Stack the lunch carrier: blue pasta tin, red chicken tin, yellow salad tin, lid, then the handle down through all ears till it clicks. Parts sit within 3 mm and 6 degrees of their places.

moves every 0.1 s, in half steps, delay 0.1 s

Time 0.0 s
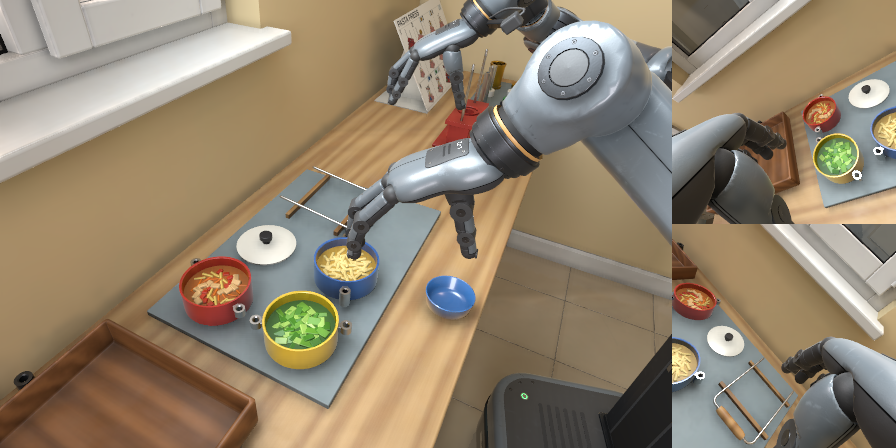C540 R542584435500600500402500521096t517487622i529606624m506607625r482607621e616570496 L523582340500600500598500479096t517513622i529394623m506393625r482393621e598574269

hold
B500500494
B500500479
R501500501 L500500503 B500500461
B500500452
R501500507 B500500458
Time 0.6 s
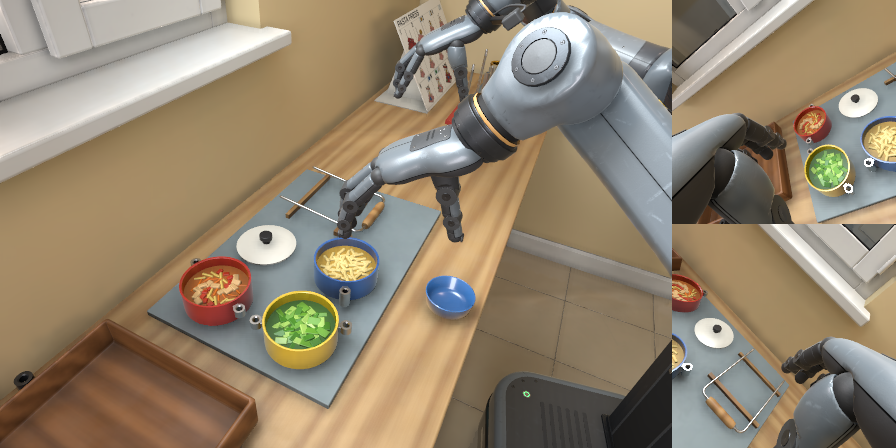C540 R549584449500600500405500532096t517487622i529606624m506607625r482607621e628570500 L520582357500600500595500468096t517513622i529394623m506393625r482393621e588574276

B500500475
hold
R499498490 L500500492
R499500493
L500500500
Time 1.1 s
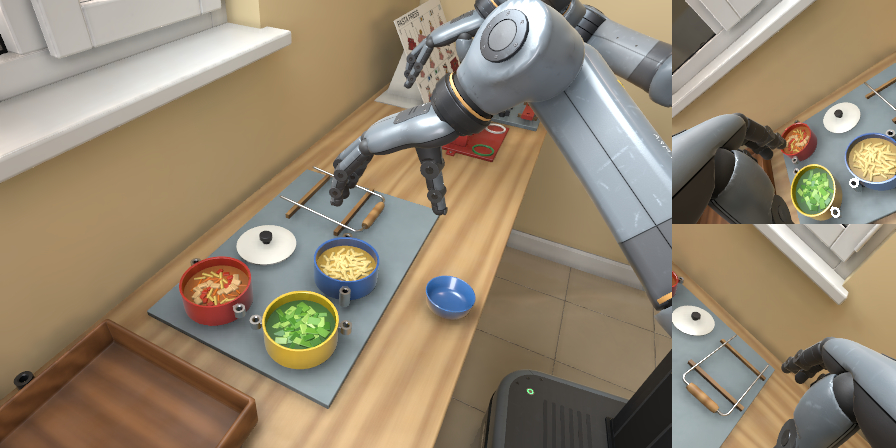C540 R551583451500600500406500534096t517487622i529606624m506607625r482607621e633570502 L519582360500600500594500465096t517513622i529394623m506393625r482393621e583574280

hold
hold
hold
hold
L489510505t500495501i499505501m500506500r501506500
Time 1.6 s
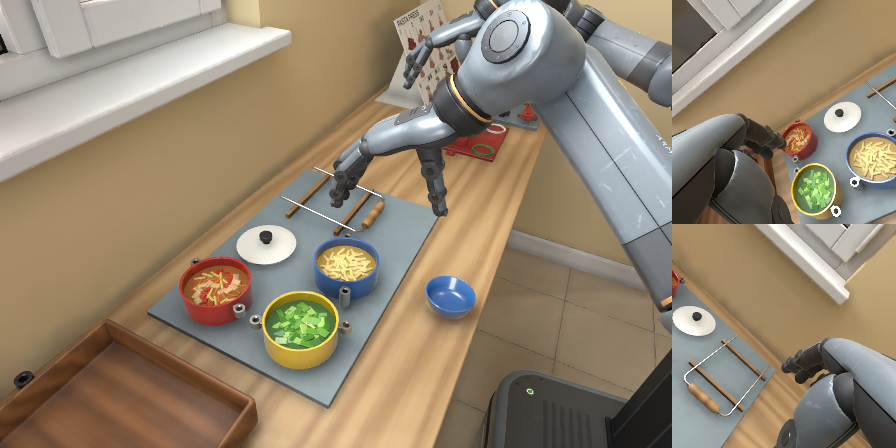C540 R551584452500600500406500534096t517487622i529606624m506607625r482607621e633570502 L519582360500600500594500465096t517513622i529394623m506393625r482393621e584574280

L474522513t500489502i499511501m500511500r501511500
L460536519500498503500i499511501m500512500r501512500
L451544521501496507500t500488500i499512500m500512500r501512500
L447550522504492513500t500489500i499512500m500512500r501512500
L445550524504488519500t500490500i499511500m500512500r501512500
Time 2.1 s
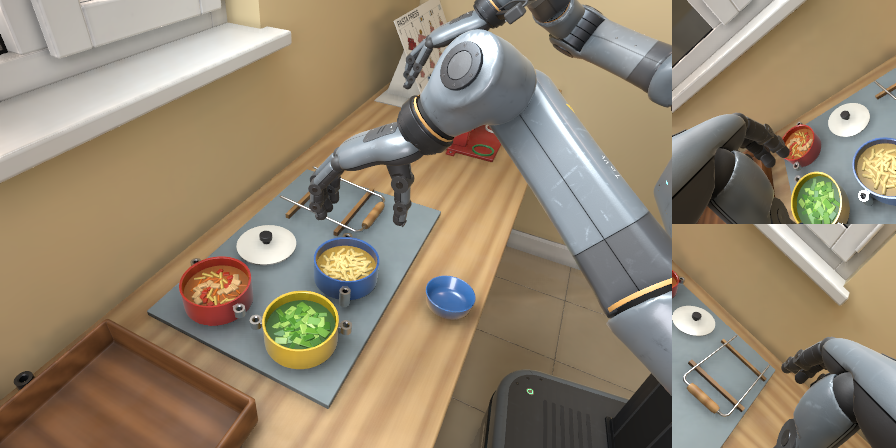C540 R551584452500600500406500534096t517487622i529606624m506607625r482607621e633570502 L508592365495600501595505469070t517497624i527411625m506410625r484410621e578580284

L444552525504488519500t500489500i499511500m500512500r501512500
L444552525504488519500t500488500i499512500m500512500r501512500
L444554525504488521500t500490500i499512500m500512500r501512500
R499500499 L445554524504488521500t500491500i499512500m500512500r501512500
L445554524505488520500t500491500i499506500m500505500r500505500
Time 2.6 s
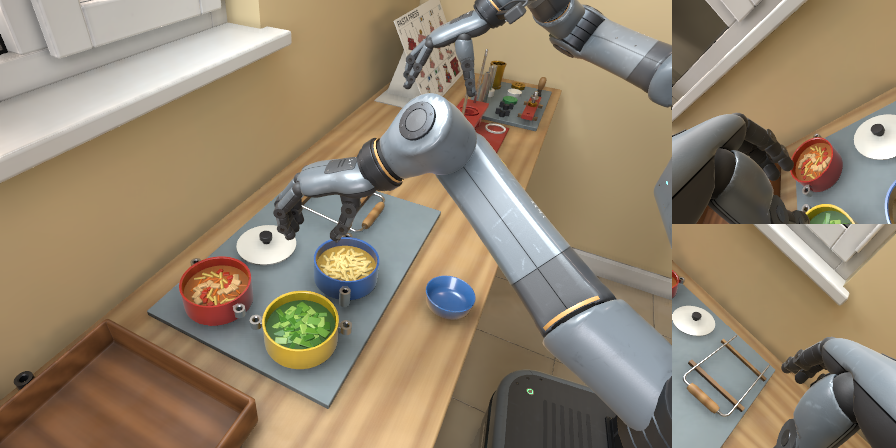C540 R551584452500600500406500534096t517487622i529606624m506607625r482607621e633570502 L492606372477597503595523480037t517482624i526429625m506429625r485429621e574591291

L444554525505486520500t500490500i500505500m500505500r500505500
L444554525504486521500t500496499i500504499
L444554525504488521500t501483495i499513497m500508498
R501500501 L447558525504488519500t500499500i500501500m500501500e489536541
L448560524502488517500t501488498i500505499m500503499
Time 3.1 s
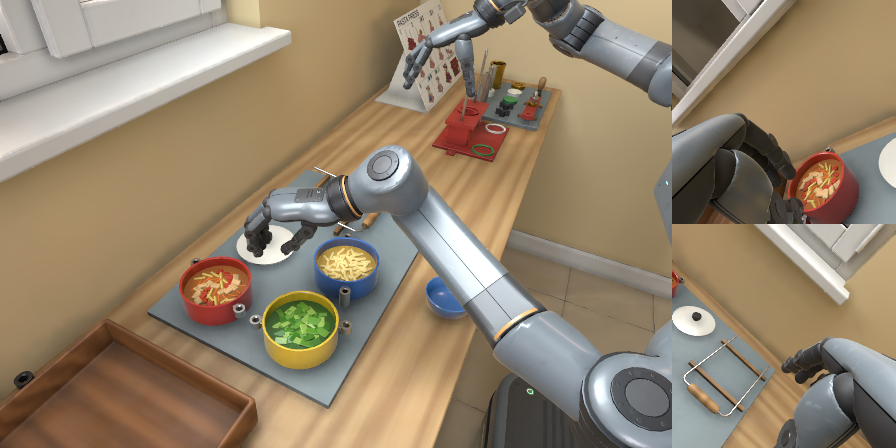C540 R551584452500600500406500534096t517487622i529606624m506607625r482607621e633570502 L476621379460592502591540492012t518466621i525440623m506436624r486434621e570602302

L454558521502492514500t499506502i501494501m500498501
L461558517
L471552510
L484540504
L494522500501500501500
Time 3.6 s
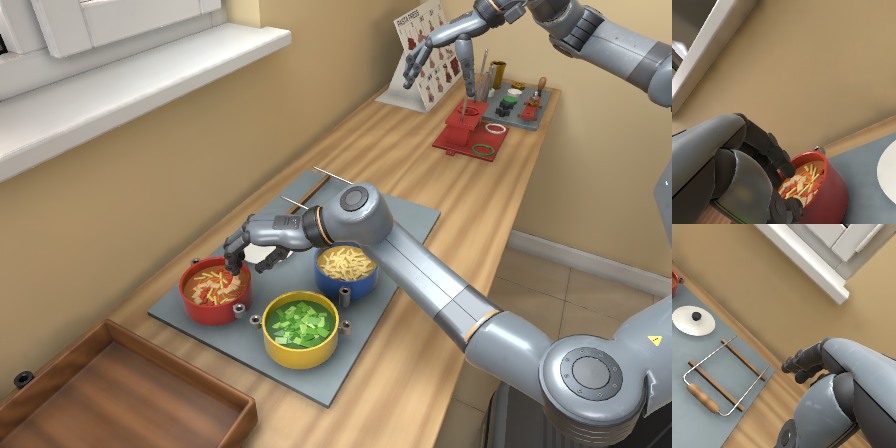C540 R551584452500600500406500534096t517487622i529606624m506607625r482607621e633570502 L467635383455589501589545496021t517472623i525435624m506435625r486434621e569609311

hold
hold
hold
L499516499
L496532501t500497500i500501500m500503500r500503500
L497536500t500495500i500504500m500505500r500505500
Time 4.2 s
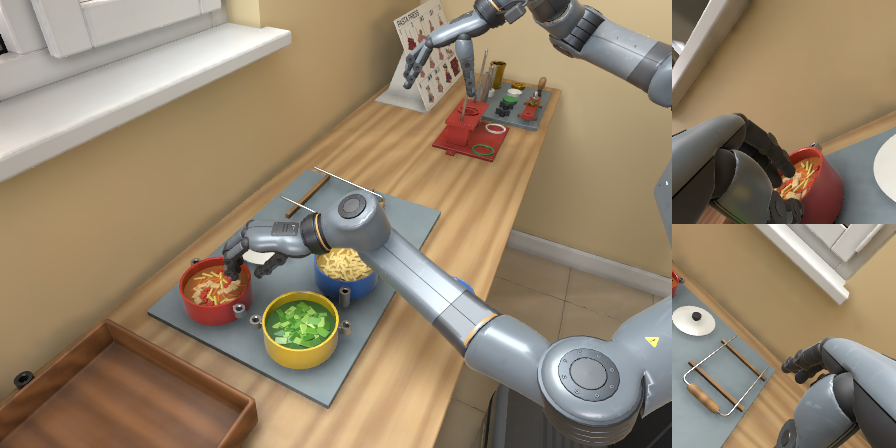C540 R551584452500600500406500534096t517487622i529606624m506607625r482607621e633570502 L466639382455589502589546496021t516472623i525434624m506435625r486434621e570611312

L500528500m500505500r500505500
L501516501t500496500i500504500m500505500r500505500
L500506500t500496500i500504500m500505500r500505500
Lt500496500i500504500m500505500r500505500
Lt500501500i500504500m500506500r500506500
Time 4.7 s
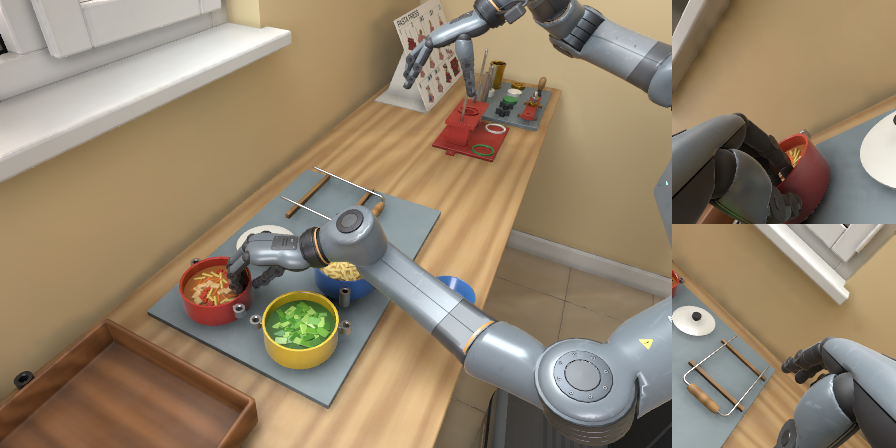C540 R551584452500600500406500534096t517487622i529606624m506607625r482607621e633570502 L466644383454589502589546496009t517466624i525440624m506442625r486441621e570613313

Li500504500m500506500r501506500
Lt501492498i500503499m500502499r500502499
Lt503474490i499512495m500505496r500505498
Lt506459478i498521489m500509493r501507497
Lt507458474i498523487m500511493r501508496
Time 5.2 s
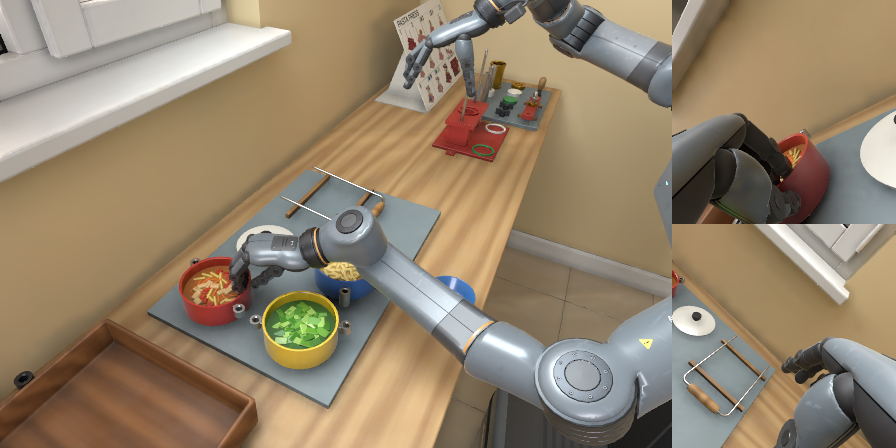C540 R551584452500600500406500534096t517487622i529606624m506607625r482607621e633570502 L466644383455589502589545496000t517461622i524444624m506448623r487445622e570613313

Lt507459475i498524487m500511494r501509496
L500498497t506460476
Le499494496
hold
hold
hold
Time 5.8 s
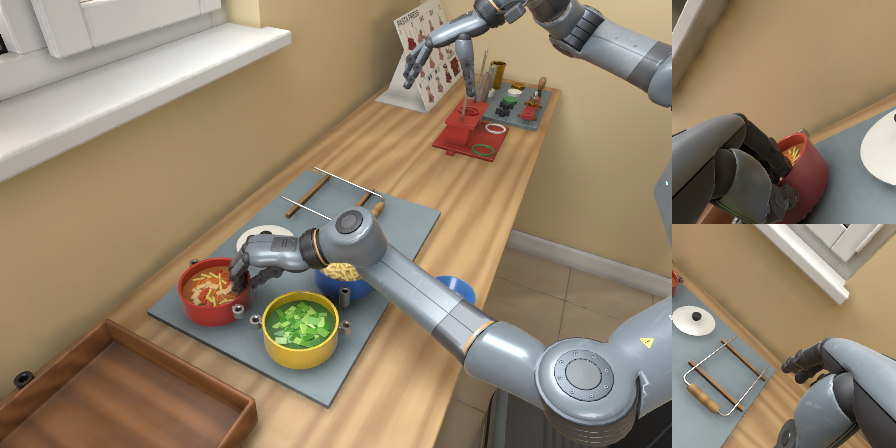C540 R551584452500600500406500534096t517487622i529606624m506607625r482607621e633570502 L466644382455589502589545496000t517461622i524444624m506448623r487445621e570612312

hold
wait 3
L503484500
L506468500
L518450502501502501500
L532438505501506501500
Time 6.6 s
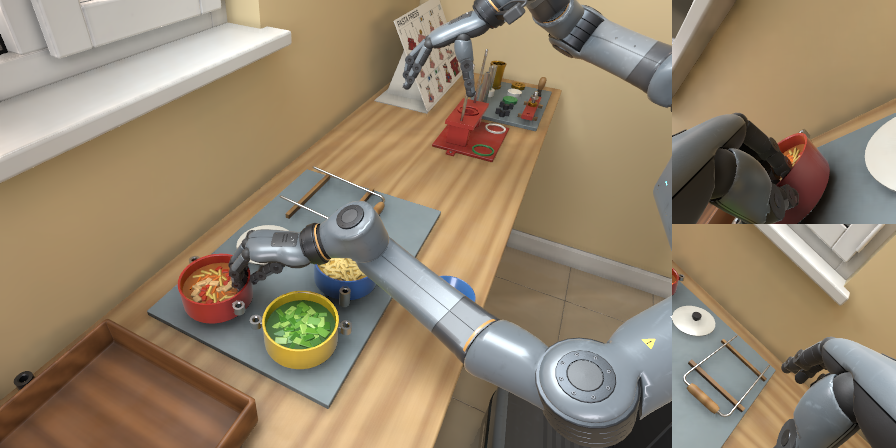C540 R551584452500600500406500534096t517487622i529606624m506607625r482607621e633570502 L468639383455589503589545496000t517461622i524444624m506448623r487445621e570610310

L548442504500518503500
L561452503499530501500e519472436
L568466502500534500500e525468430
L571474502500536500500e529468434
L572482504500536500500e532472440
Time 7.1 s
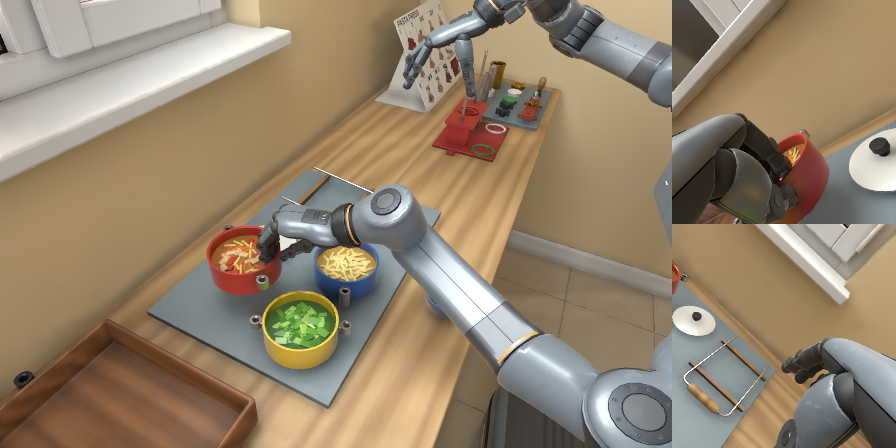C540 R551584452500600500406500534096t517487622i529606624m506607625r482607621e633570502 L484627384457589514585545473000t517461622i524444624m506448623r487445621e575603295

L573484505501536501500e532466443
L573490505501536501500t506461476r501510495
L572490504500538500500
L572492504500538500500
L572494504501536501500
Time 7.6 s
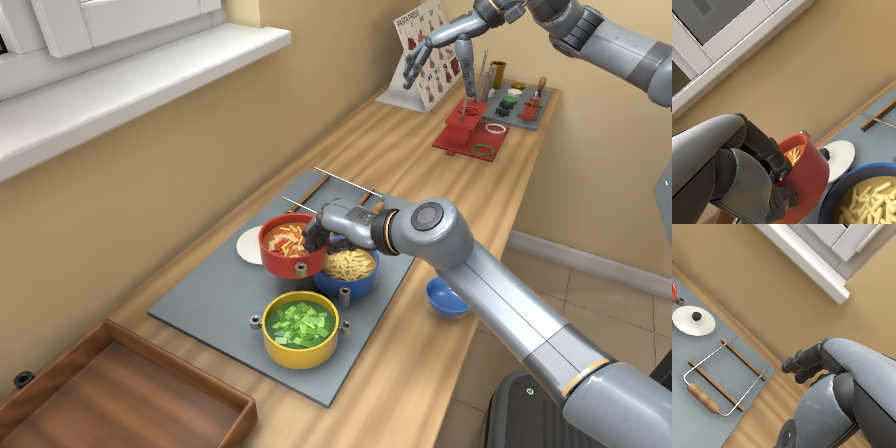C540 R551584452500600500406500534096t517487622i529606624m506607625r482607621e633570502 L505625386465589529569545444000t517461622i524444624m506448623r487445621e584593281

L572498504501530501500
L569502506500524500500
L555508506500514500500
L538512503
L520508501
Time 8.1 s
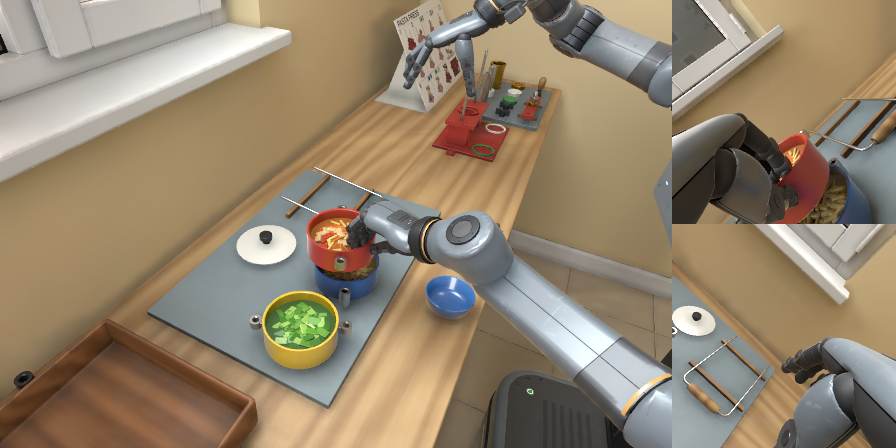C540 R551584452500600500406500534096t517487622i529606624m506607625r482607621e633570502 L519627387469589533560545435000t517461622i524444624m506448623r487445621e590588275

hold
L501498499
hold
hold
L500496500501500501500
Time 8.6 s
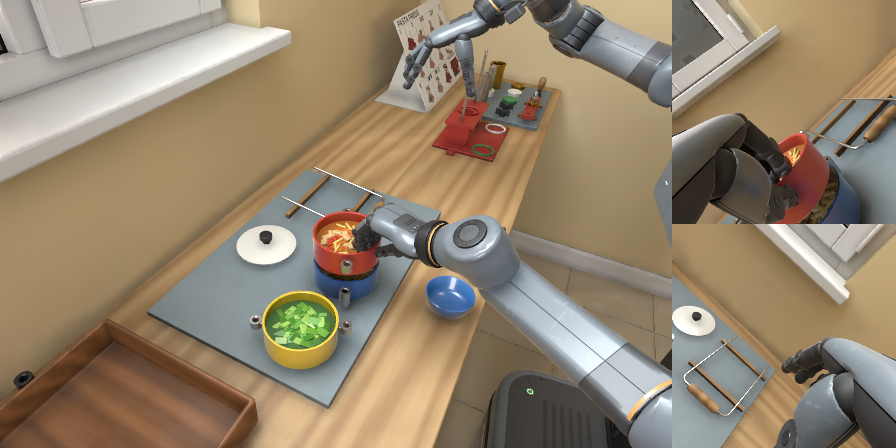C540 R551584452500600500406500534096t517487622i529606624m506607625r482607621e633570502 L520627387469589533561545435000t517461622i524444624m506448623r487445621e591589275

hold
L500502500503502503500
L501514501503504506500
L503520500
L504518502500502503500
L501512501
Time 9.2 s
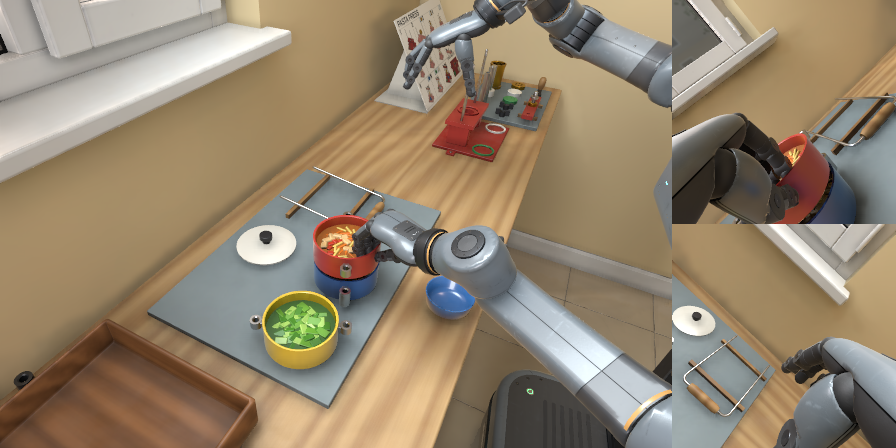C540 R551584452500600500406500534096t517487622i529606624m506607625r482607621e633570502 L520631387468588535558547434000t517461622i524444624m506448623r487445621e591593275

L501510501
L501506499500500500500t502479491i499513495m500505498r500505498
L501502499t500501500i500501500m500501500r500500501
Li500499500m500499500r500499500
L500502500t500501500i500499500m500498500r500499499
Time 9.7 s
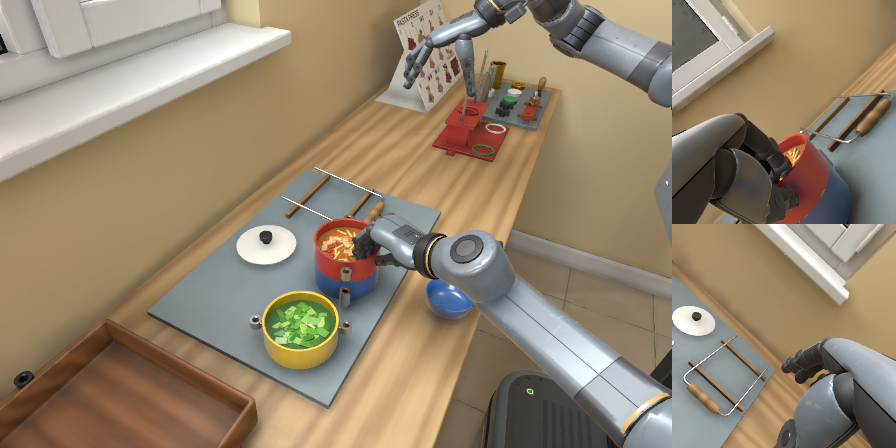C540 R551584452500600500406500534096t517487622i529606624m506607625r482607621e633570502 L521632387468588534558547433002t517463623i524442624m506447624r487444622e591594275

Lt500501499i500498499m500498499r500498499
Lt500502500i500498500m500497500r500497500
Lt499507501i501493500m500491501r499491500
Lt499508501i501492500r499493500
Li500495500
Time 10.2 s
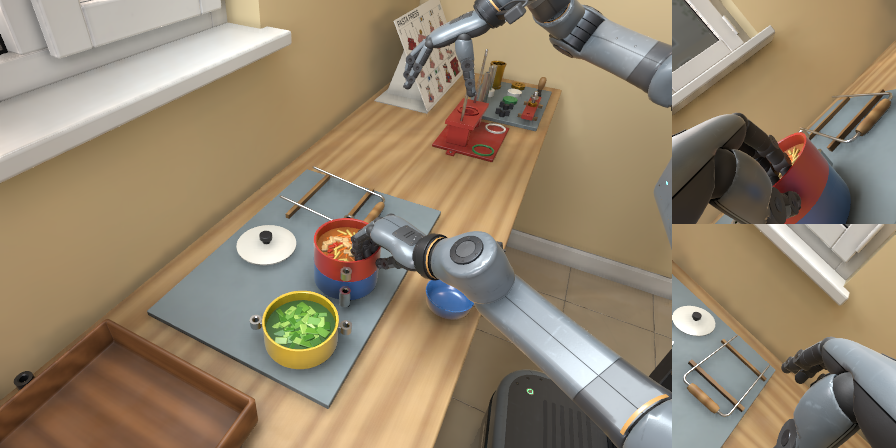C540 R551584452500600500406500534096t517487622i529606624m506607625r482607621e633570502 L521633387468588534558547433015t517469623i525435624m506439624r486436621e592594275

L500480500t500502500i500500501
L500448500m500499500
L489430497499502499500t500501500i500501500m500498500r500499500
L472436491493502496500m500498500
L452456484485504490500
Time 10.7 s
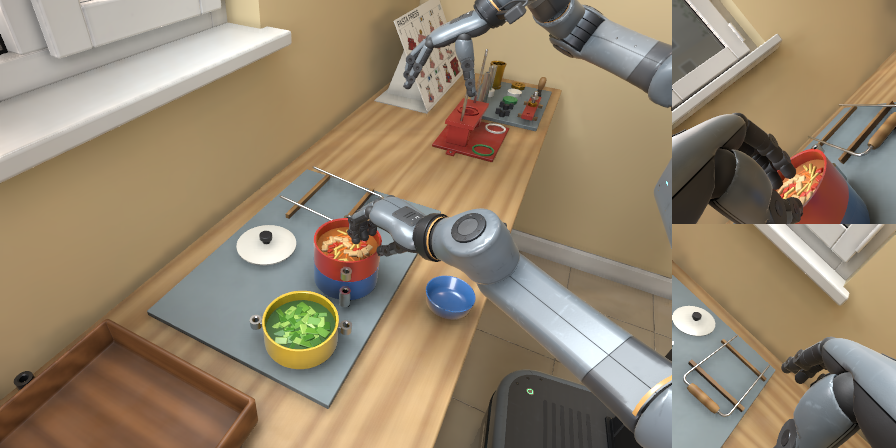C540 R551584452500600500406500534096t517487622i529606624m506607625r482607621e633570502 L518620386470589533558545432020t516472623i525435625m506435624r486435621e589582275

L440482480478504482500m500499500
L438500481475506479500
R500500500 L440508483472508479500
L441512484472508479500
L444518484472508479500
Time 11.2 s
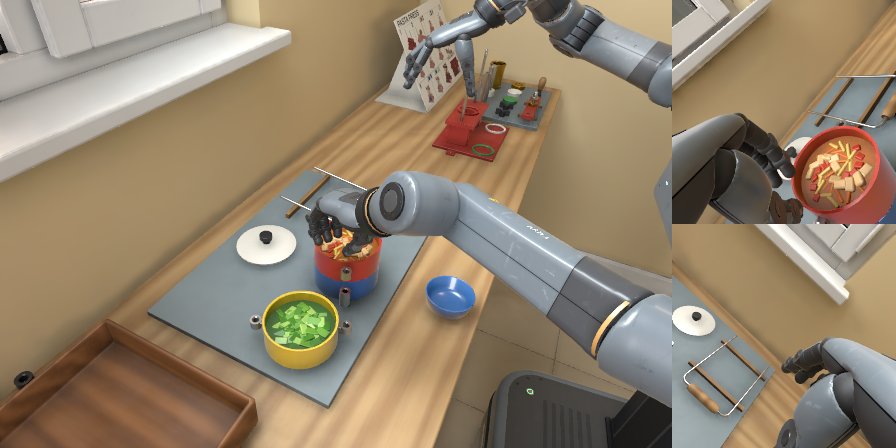C540 R551584452500600500406500534096t517487622i529606624m506607625r482607621e633570502 L500621380490599510559514420021t516472623i525435624m506434624r486434621e578573285

L444522484472508479500
L442522485472508479500
L444528484471508481500
L443536483472508482500
L450540484479506487500
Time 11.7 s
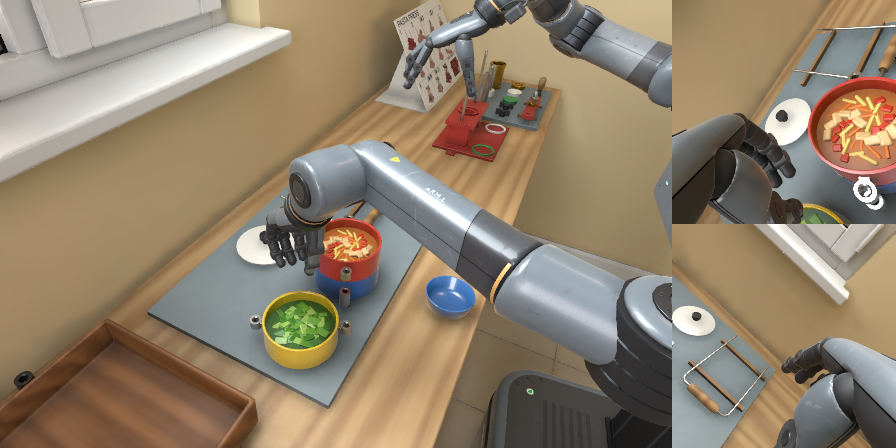C540 R551584452500600500406500534096t517487622i529606624m506607625r482607621e633570502 L485629375509598485552482416021t516472623i525435624m506434624r486434621e564577305

L464546488489502494500
L479536489
L493516493
L500502497
Le500490497
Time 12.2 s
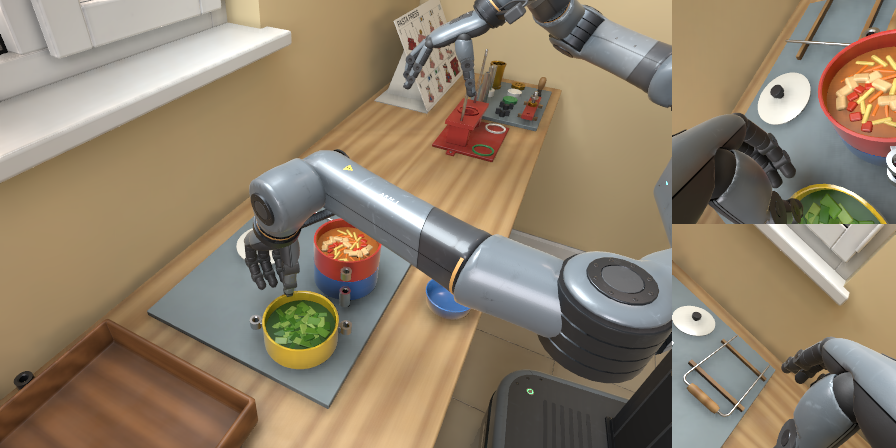C540 R551584452500600500406500534096t517487622i529606624m506607625r482607621e633570502 L482635373511598482551479417021t516472623i525435624m506434624r486434621e561580311

R500500500
hold
hold
L500516500
L503532500t500499500i500502500m500503500r500504500
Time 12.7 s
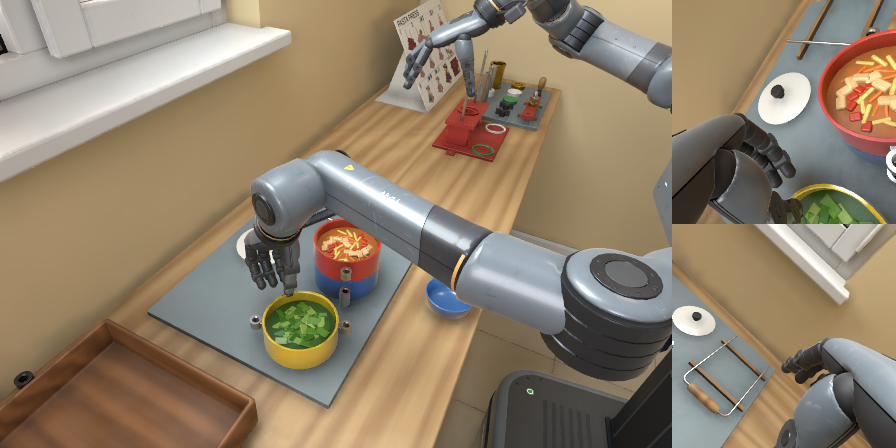C540 R551583452500600500406500534096t517487622i529606624m506607625r482607621e632570502 L482636373510598482551479417021t516472623i525435624m506434624r486434621e561579311

L503536500t500496500i500504500m500505500r501506500
L500528500i500504500
L500518500i500505500m500505500r501506500
Lt500497500i500505500m500505500r501506500
L500500500i500505500m500505500r501506500
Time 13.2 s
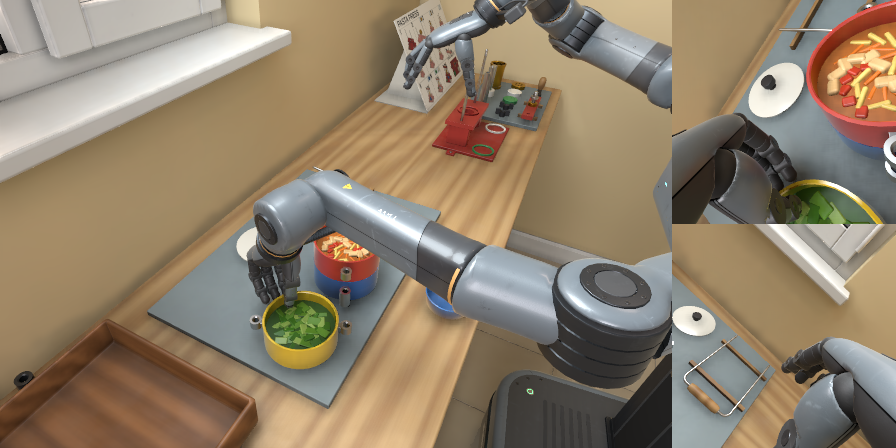C540 R551584452500600500406500534096t517487622i529606624m506607625r482607621e632570502 L482643373510598482551479417010t516468623i525441625m506442625r487444621e561582312

L500500500t500497501i500505500m500505500r501506499
Lt500497501i500505500m500505500
Lt500496500i500505500m500505500
Lt500494500
Lt500497500m500501500
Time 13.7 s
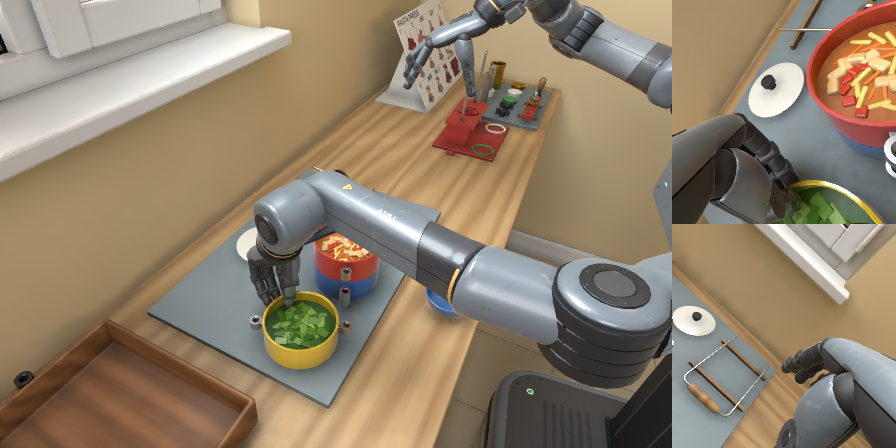C540 R551584452500600500406500534096t517487622i529606624m506607625r482607621e633570502 L482643373510598482551479417001t516465624i524447625m506447625r487449621e561582312

Lt502481493i499509496m500505497r500504500
L500500497t505465482i499519490m500510494
L500498500t508455471i498525485m500514491
L501484501t508458473
L501464501t508458473i498526485m500516491
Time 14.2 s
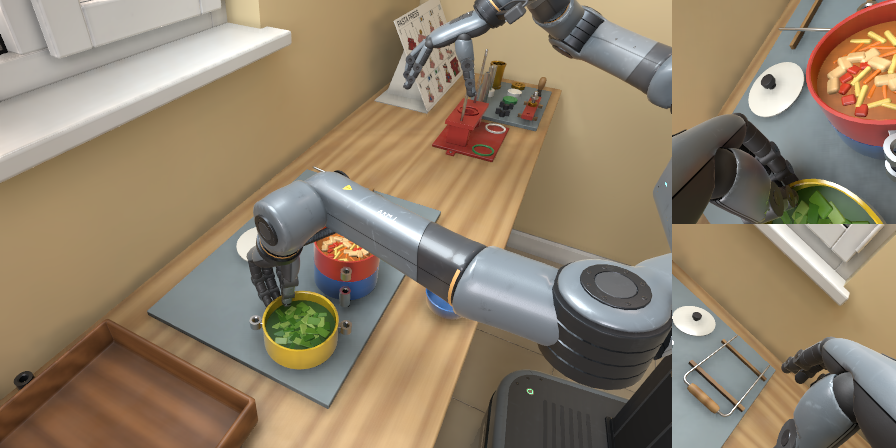C540 R551584452500600500406500534096t517487622i529606624m506607625r482607621e633570502 L482641373510598482551479417000t515461623i524448624m506447625r487451621e561582311

L500440500500498500500r501507496
L500424500499492499500t509458474
L500420500499480499500
L500424500499468499500r500504498
L500436500499464499500
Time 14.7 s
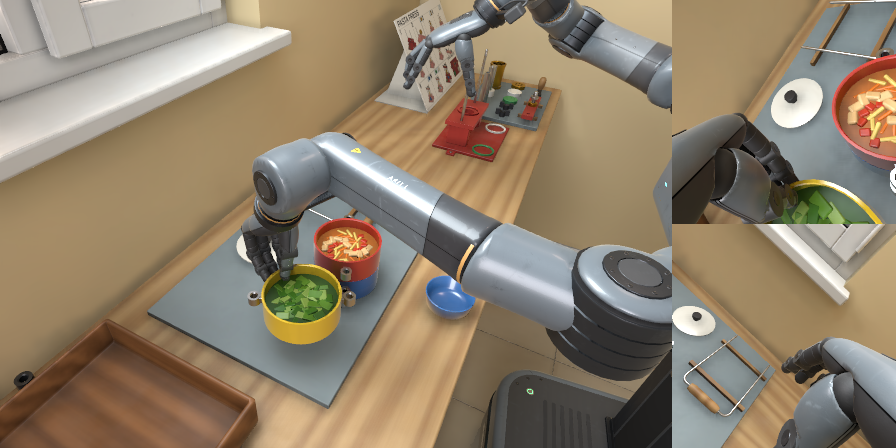C540 R551584452500600500406500534096t517487622i529606624m506607625r482607621e633570502 L482624373513598484563479425000t515461623i524448624m506447625r487454620e562575309

L500444500499462499500e504466496
L501446499499462499500e504470496
L501446499497462500500e504474499
L503448500497462500500
L503446506500462500500
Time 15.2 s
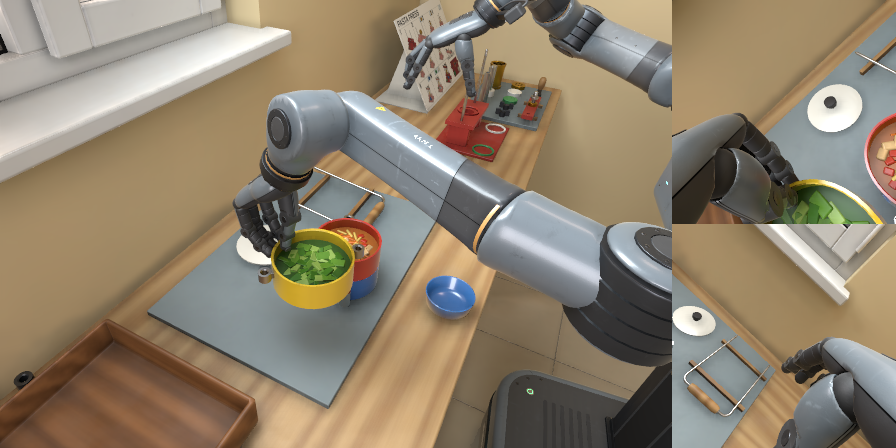C540 R551584452500600500406500534096t517487622i529606624m506607625r482607621e633570502 L482610373518598489585479452000t515461623i524448624m506447625r487454620e563567309

L503446506500462500500
L507448507499462499500
L511448509499462499500
L512450513499464499500t510458473
L516456520499464499500
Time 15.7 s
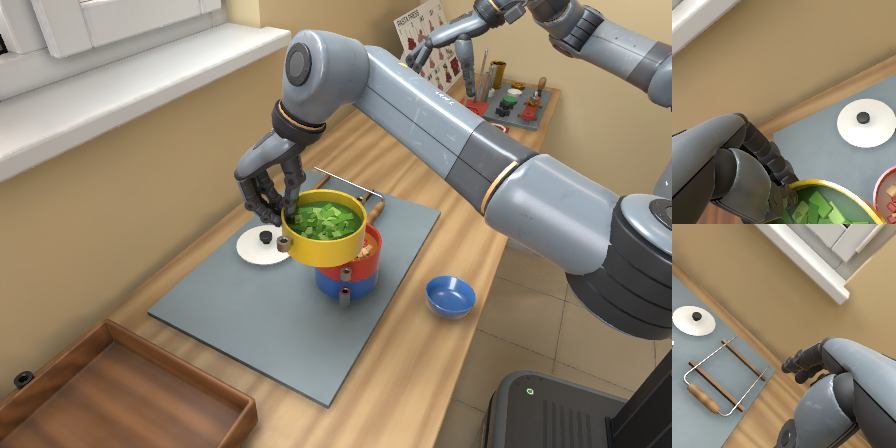C540 R551584452500600500406500534096t517487622i529606624m506607625r482607621e633570502 L484596376521598496597479485000t515461623i524448624m506447625r487454620e563562311

L522464526499462499500
R501500501 L529480531499462499500
L531498534500462500500e497490517
L529518531501462499500e497498514
L523530525501462499500e494504517
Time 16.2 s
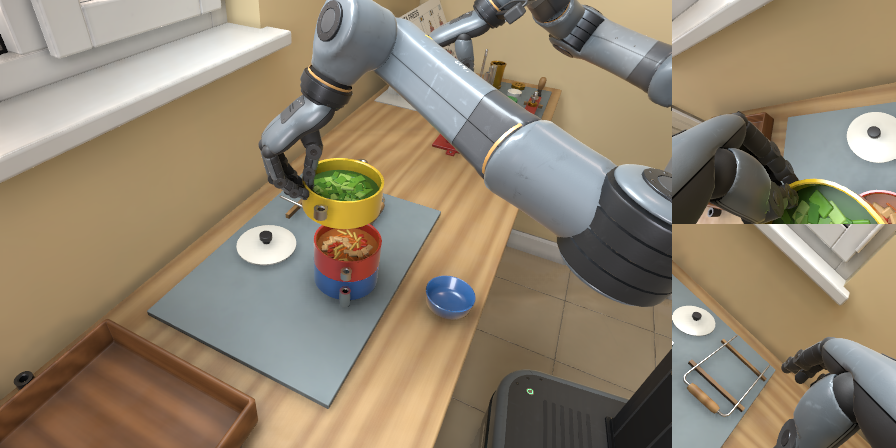C540 R551584452500600500406500534096t517487622i529606624m506607625r482607621e633570502 L492595385520598505595479524000t516461623i524448624m506448625r487454620e562559316

L516540518500462497500
L511546512500464497500
L510558507500468497500
R501498499 L508564506499474499500
L506558503500484500500
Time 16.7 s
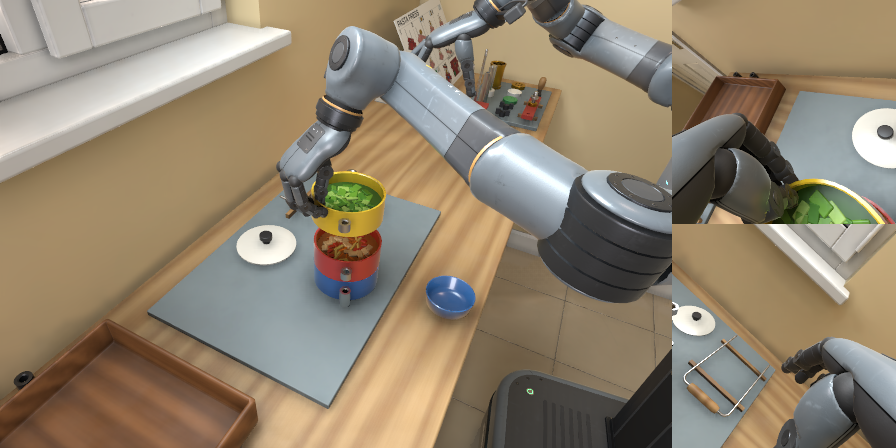C540 R551584452500600500406500534096t517487622i529606624m506607625r482607621e633570502 L494608388519598510584479549000t516461623i524448624m506448625r487454620e560565320

L504546502
L501522499501500499500t510458473i498526485m500517490r500502499
L501504499
hold
hold
L501496501
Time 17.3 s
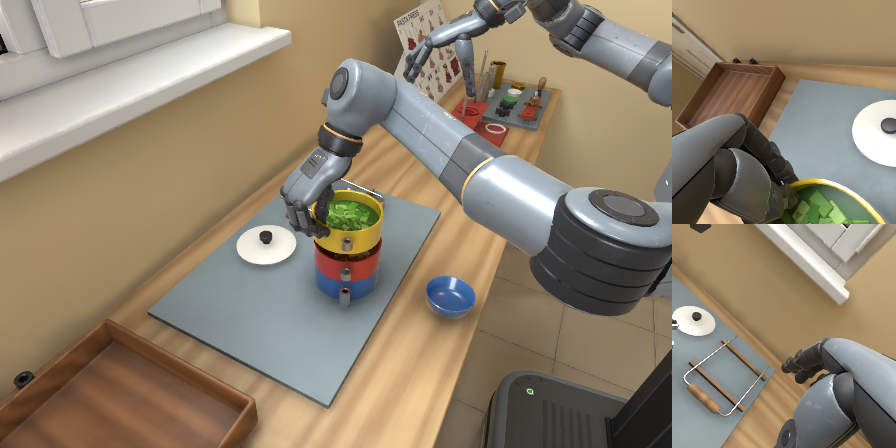C540 R551584452500600500406500534096t517487622i529606624m506607625r482607621e633570502 L494615388518598511583479551000t516461623i524448624m506448625r488454620e559568320

hold
L501496501
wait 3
L503506500503502497500
L504516499506506497500
L504518499e503500489
L503514497
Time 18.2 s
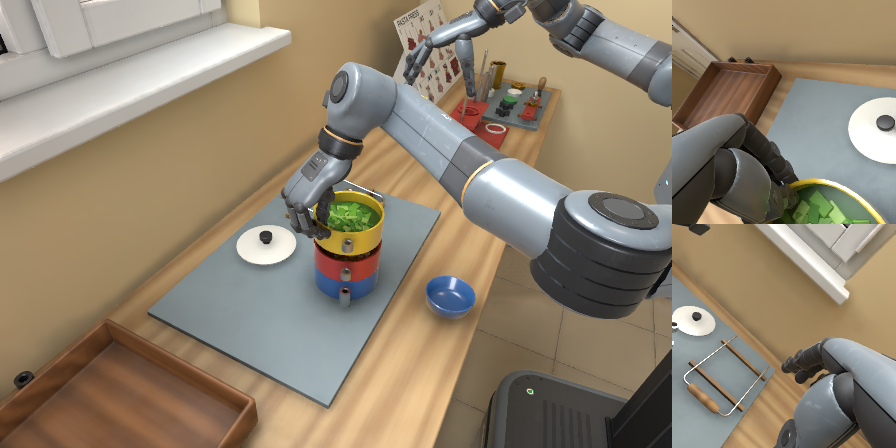C540 R551584452500600500406500534096t517487622i529606623m506607625r482607621e633570502 L495618388519597512584477549000t516461623i524448624m506448625r488454620e560568318

L501510501
R501500501 L500512500t508466483i498520490m500513493
L500506500500500500500t503488496i499507497m500505498r500501500
L501498499t500501500i500499500m500499500r500499500
Li500499500m500498500r500498500
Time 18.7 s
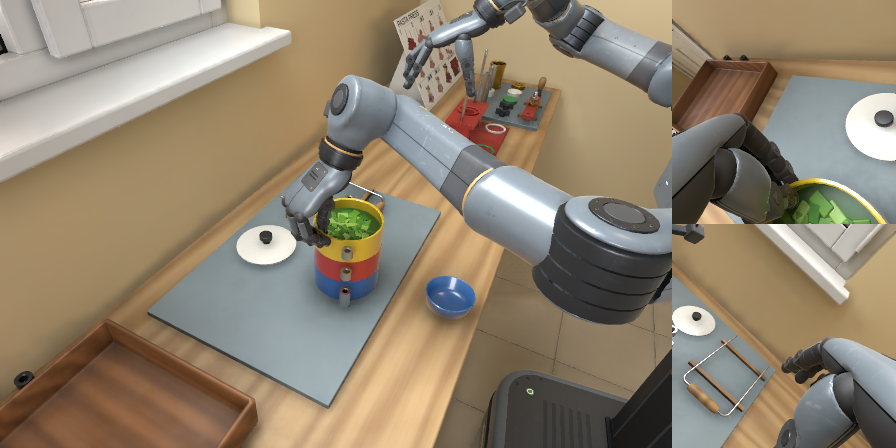C540 R551584452500600500406500534096t517487622i529606624m506607625r482607621e633570502 L495620388519597512584477549000t516463624i524447624m506448625r488454620e560569318

Lt500501499i500498500m500497500r500497500
Lt500501499i500498500m500497500r500497500
Lt500504500i501494500m500494500r499492500
Lt501509500i501489500m500491500r499489500
Lt501506500i501492500r499490501
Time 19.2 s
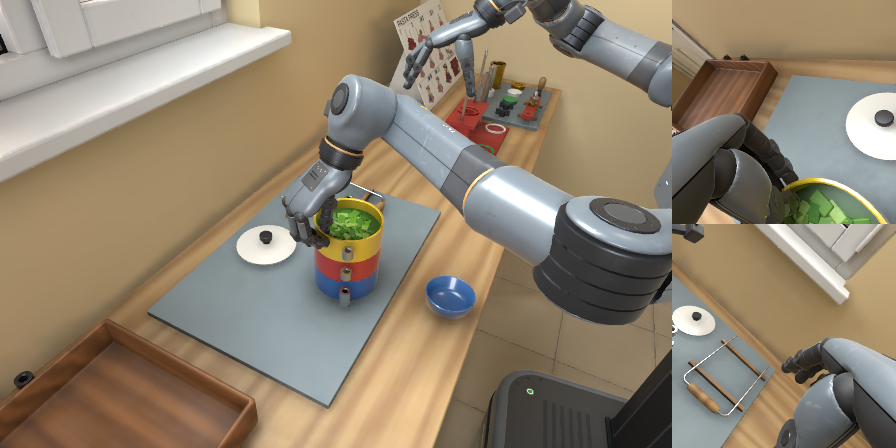C540 R551584452500600500406500534096t517487622i529606624m506607625r482607621e633570502 L495620388519597512584477549007t516466623i524443624m506442625r487448619e560569318

Lr499490501
hold
hold
L500502500t500500501
hold
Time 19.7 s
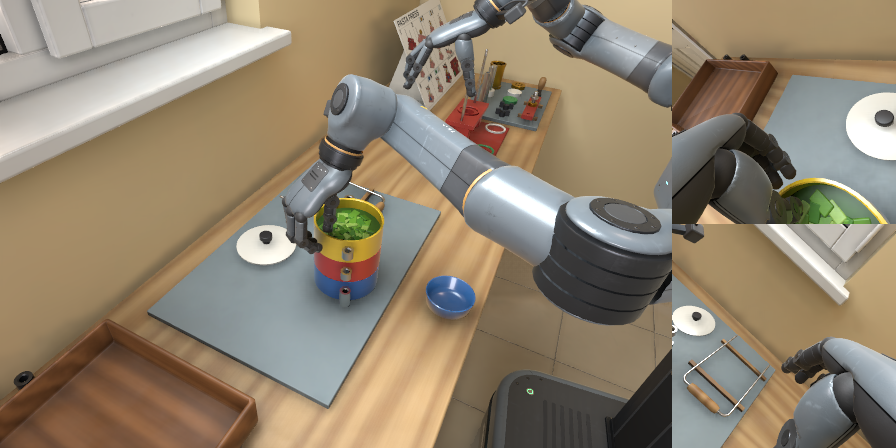C540 R551584452500600500406500534096t517487622i529606624m506607625r482607621e633570502 L495620388519597512584477549019t517471623i525436625m506436625r486436620e560569318

hold
hold
hold
L501472499
L499446501t500502500i500497500m500498500r500498500
L485444517499502501500t500508500i501492500m500492500r499492501
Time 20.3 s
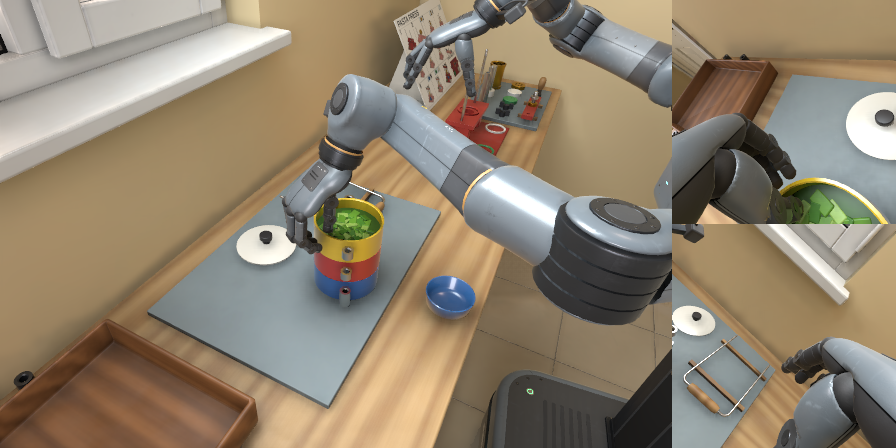C540 R551584452500600500406500534096t517487622i529606624m506607625r482607621e633570502 L495615388519597513584477549019t517471624i525436625m506436625r486435620e560567318

L469462534497506503500t500510500i501490500m500490500r499490501
L453496549496514507500r499492500
L446526559495522513500
L444546560495526515500
L446552559495526515500e498526565
